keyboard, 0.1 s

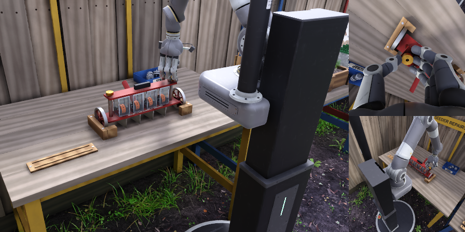R 8 534 1396, 0 100 0, -33 0 -94, 26, tips 0 -24 176, 30 19 177, 0 25 179, -30 18 177. Base. Camera 719, 2 47 88, 100 -4 0

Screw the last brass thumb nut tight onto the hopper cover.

> s1 e12 x15
